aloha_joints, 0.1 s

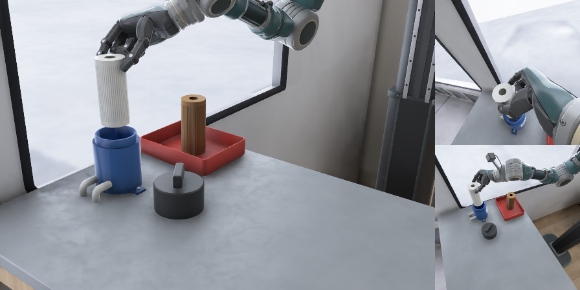R joints 7 16 5 104 -23 -68 107, 582 -377 1065, 76 1 -66, 0 -100 -1, 30, tips 15 16 124, 15 77 125, 6 45 62, -10 42 56, -22 42 51. Torso joints 904. Base. Camera 1201 313 1298, -74 -54 -40, -60 80 2
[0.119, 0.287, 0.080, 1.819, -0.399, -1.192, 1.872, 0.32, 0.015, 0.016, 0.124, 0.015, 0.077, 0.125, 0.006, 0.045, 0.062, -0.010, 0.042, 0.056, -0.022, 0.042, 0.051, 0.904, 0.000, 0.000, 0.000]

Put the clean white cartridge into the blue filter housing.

[0.112, 0.283, 0.080, 1.812, -0.407, -1.176, 1.882, 0.16, 0.017, 0.043, 0.117, 0.018, 0.050, 0.118, 0.006, 0.045, 0.063, -0.011, 0.042, 0.057, -0.021, 0.041, 0.051, 0.904, 0.000, 0.000, 0.000]
